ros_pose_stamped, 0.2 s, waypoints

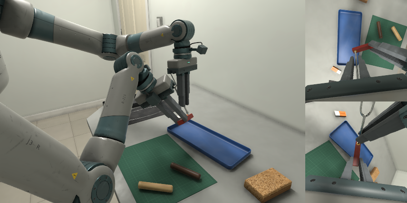R 599 32 130, 61 -10 -79, 62 -55 55, 21. L 647 99 154, -4 -14 -99, -86 -49 10, 16. Camera 320 -512 476, 29 86 -41, 94 -34 -6
right_pose: {position: {x: 0.5989, y: 0.0319, z: 0.1300}, orientation: {x: 0.842, y: 0.431, z: 0.262, w: 0.193}}
right_gripper: {position: 0.0208}
left_pose: {position: {x: 0.6474, y: 0.0995, z: 0.1541}, orientation: {x: 0.863, y: -0.499, z: 0.020, w: 0.071}}
left_gripper: {position: 0.0158}

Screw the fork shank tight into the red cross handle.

right_pose: {position: {x: 0.5990, y: 0.0319, z: 0.1298}, orientation: {x: 0.842, y: 0.431, z: 0.261, w: 0.193}}
right_gripper: {position: 0.0000}
left_pose: {position: {x: 0.6501, y: 0.1011, z: 0.1524}, orientation: {x: 0.931, y: -0.315, z: -0.052, w: 0.176}}
